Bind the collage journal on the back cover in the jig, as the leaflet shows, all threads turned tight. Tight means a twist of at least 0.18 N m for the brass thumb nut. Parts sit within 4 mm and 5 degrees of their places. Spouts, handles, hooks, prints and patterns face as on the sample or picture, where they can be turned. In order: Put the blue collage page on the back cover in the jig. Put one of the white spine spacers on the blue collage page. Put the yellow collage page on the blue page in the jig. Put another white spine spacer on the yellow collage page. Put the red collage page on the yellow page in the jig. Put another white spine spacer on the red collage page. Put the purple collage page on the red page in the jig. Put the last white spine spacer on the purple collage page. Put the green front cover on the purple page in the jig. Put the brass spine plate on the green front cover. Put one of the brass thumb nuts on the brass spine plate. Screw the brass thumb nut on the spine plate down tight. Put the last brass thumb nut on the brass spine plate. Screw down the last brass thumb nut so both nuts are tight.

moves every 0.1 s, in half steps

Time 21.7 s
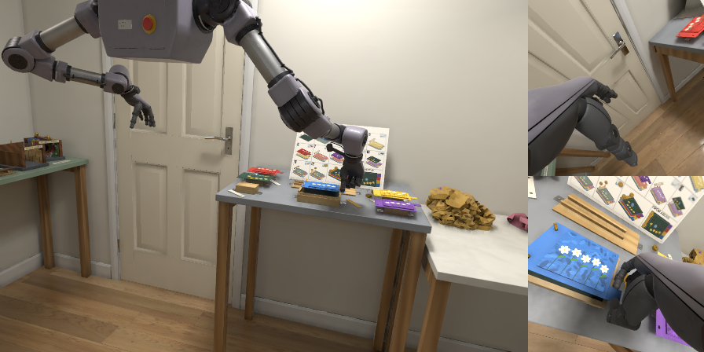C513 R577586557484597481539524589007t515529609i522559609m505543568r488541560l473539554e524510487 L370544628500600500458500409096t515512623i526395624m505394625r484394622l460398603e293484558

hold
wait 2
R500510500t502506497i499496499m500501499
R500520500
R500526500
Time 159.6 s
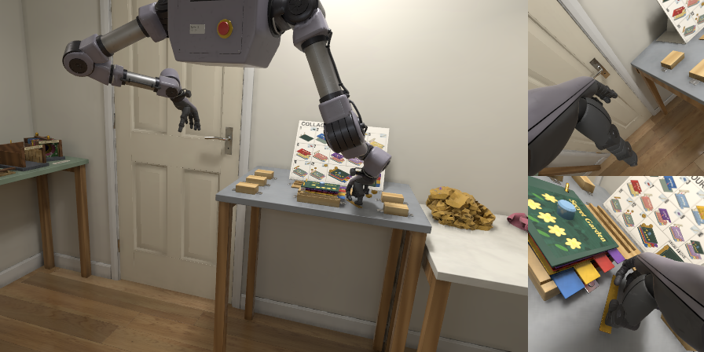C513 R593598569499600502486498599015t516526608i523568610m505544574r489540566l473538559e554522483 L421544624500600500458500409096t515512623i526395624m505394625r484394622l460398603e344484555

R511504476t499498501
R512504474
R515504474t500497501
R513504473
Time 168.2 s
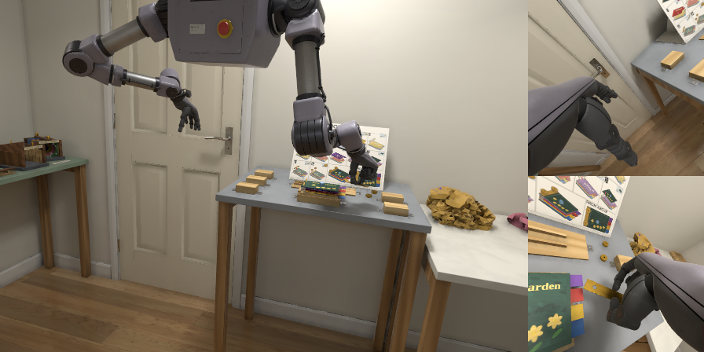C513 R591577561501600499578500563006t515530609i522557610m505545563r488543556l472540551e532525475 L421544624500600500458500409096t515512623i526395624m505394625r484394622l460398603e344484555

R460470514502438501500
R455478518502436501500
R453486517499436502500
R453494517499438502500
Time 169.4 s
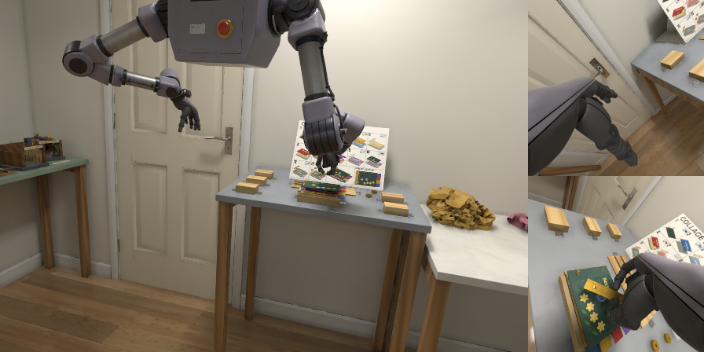C513 R561572571501600500454501589006t516530609i522557610m505545563r488543556l472540551e540525477 L421544624500600500458500409096t515512623i526395624m505394625r484394622l460398603e344484555

R451502520499438502500
R451502520498438503500
R450504517499438502500
R443510520499440502500
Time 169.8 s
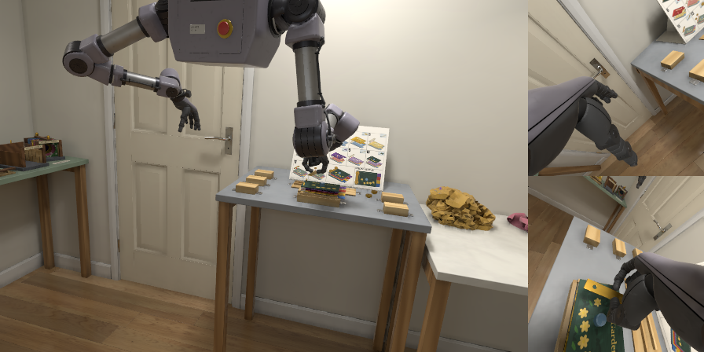C513 R551573575501600501420500560006t516530609i522557610m505545563r488543556l472540551e534530491 L421544624500600500458500409096t515512623i526395624m505394625r484394622l460398603e344484555

R441518521499448502500
R455524518499466502500
R475528509
R491522503498496499500
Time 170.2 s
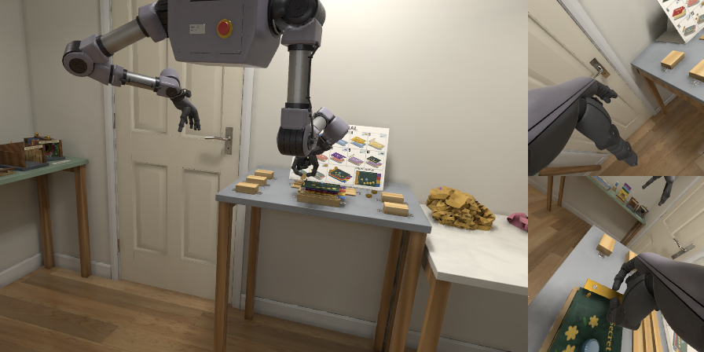C513 R543578578500600500410500543006t516530609i522557610m505545563r488543556l472540551e524532503 L421544624500600500458500409096t515512623i526395624m505394625r484394622l460398603e344484555

R497512501
R499504502
hold
hold
hold
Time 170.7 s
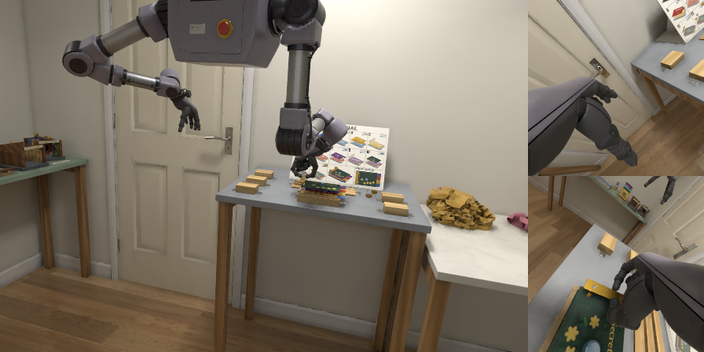C513 R542579578501600500409501542006t516530609i522557610m505545563r488543556l472540551e523532504 L421544624500600500458500409096t515512623i526395624m505394625r484394622l460398603e344484555

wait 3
R503502499499500502500
R507502497498500503500
R509504497
R509506497499500502500
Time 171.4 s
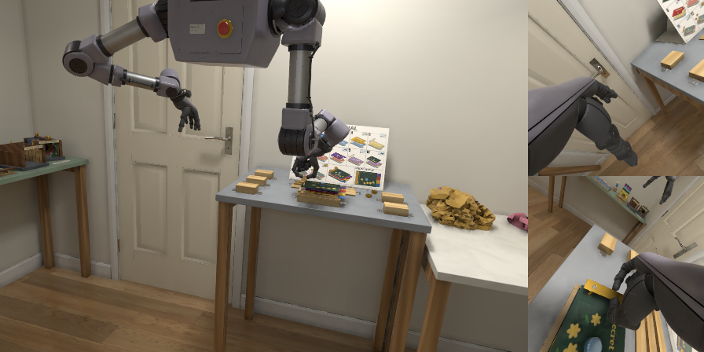C513 R543579578499600499409500542006t516530609i522557610m505545563r488543556l472540551e525532503 L421544624500600500458500409096t515512623i526395624m505394625r484394622l460398603e344484555

R507508497
R503508499
R500510500
R500510500
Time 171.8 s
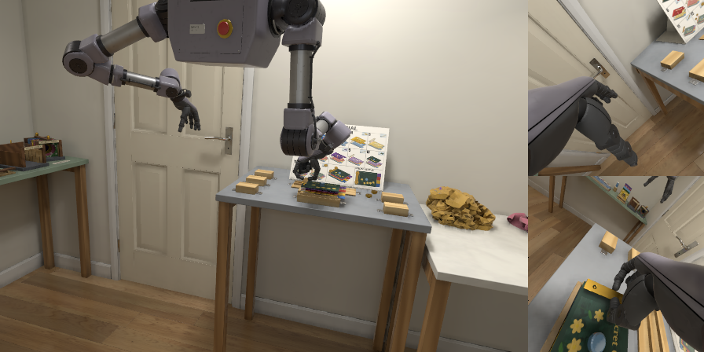C513 R544581577499600499409500542006t516530609i522557610m505545563r488543556l472540551e526532503 L421544624500600500458500409096t515512623i526395624m505394625r484394622l460398603e344484555

R500510500
R500510500
R499508502
R500504500
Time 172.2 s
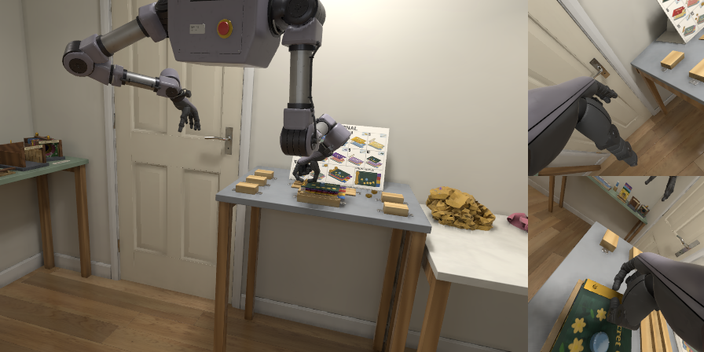C513 R544583577499600499409499542006t516530609i522557610m505545563r488543556l472540551e526532503 L421544624500600500458500409096t515512623i526395624m505394625r484394622l460398603e344484555

hold
hold
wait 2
Rt501504499i500497499
Rt500501500i500499500
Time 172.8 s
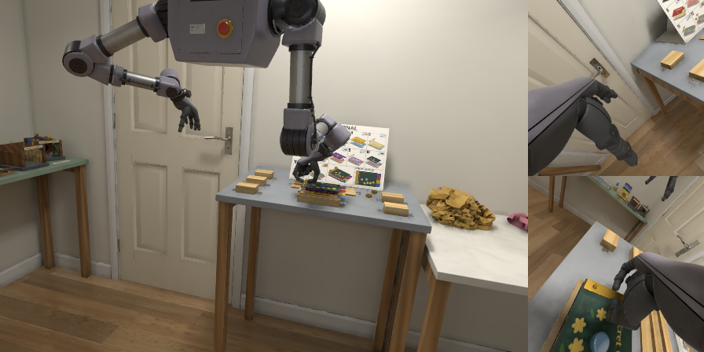C513 R544583577499600499409500542006t516530609i522557610m505545563r488543556l472540551e526532503 L421544624500600500458500409096t515512623i526395624m505394625r484394622l460398603e344484555

Rt500499500i500501500
hold
Rt500498500i500502500
Rt500496500i501506500m500499504r500498504l500499503
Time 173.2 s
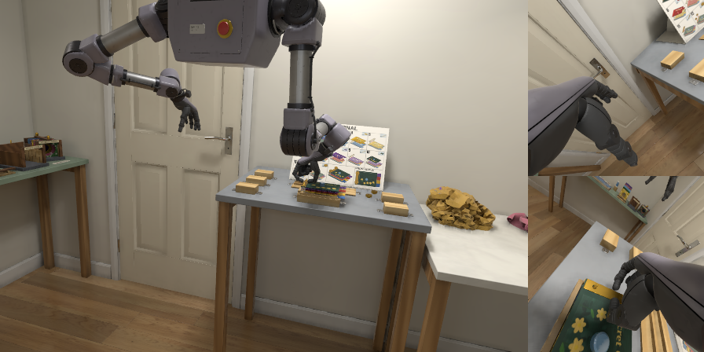C513 R544583577499600499409500542007t516529609i522558610m505545563r488543556l472540551e526532503 L421544624500600500458500409096t515512623i526395624m505394625r484394622l460398603e344484555

Rt500494501i501509500m500498507r500499505l501498505
Rt500496500m500498508r500499505l501498506
Rt500499500m500500506r500499506l500499505
Rt500501499m500501504r500499505
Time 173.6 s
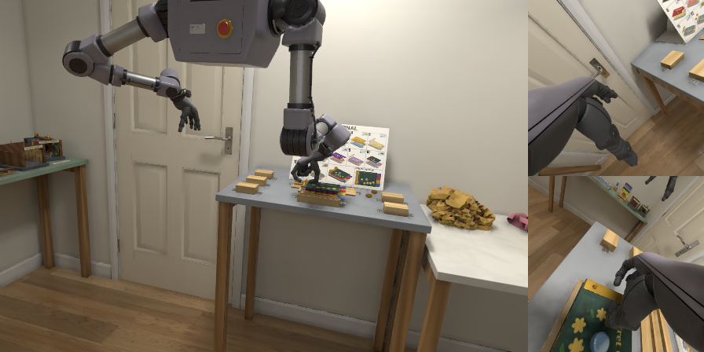C513 R544583577499600499409500542015t516524609i523567610m505543571r489541562l473538557e526532503 L421544624500600500458500409096t515512623i526395624m505394625r484394622l460398603e344484555

Rm500501503r500499504l500500502
hold
hold
R500486500r500500501
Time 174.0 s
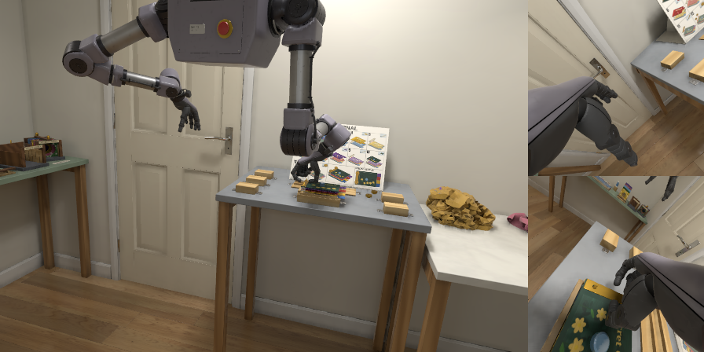C513 R544583577499600499409500542015t516525608i523567610m505544574r489540565l473538559e526532503 L421544624500600500458500409096t515512623i526395624m505394625r484394622l460398603e344484555

R500472500
R500456500
R500450500
R500464500
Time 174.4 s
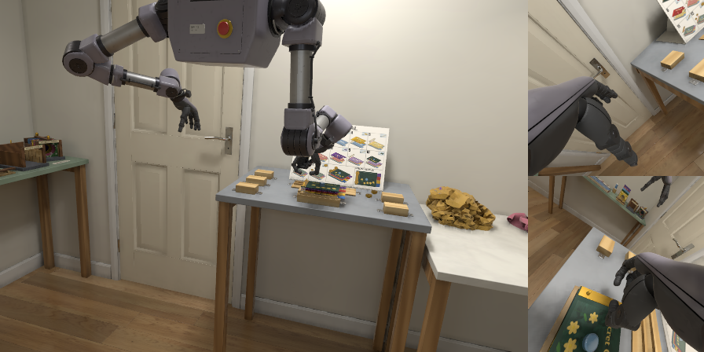C513 R544574577499600499409500542015t516525608i523567610m505544574r489540566l473538559e527532503 L421544624500600500458500409096t515512623i526395624m505394625r484394622l460398603e344484555

hold
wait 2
Rt500500501i500501502m500500501
Rt499494508i501509510m500501512
Rt499481515i502523515m500514535
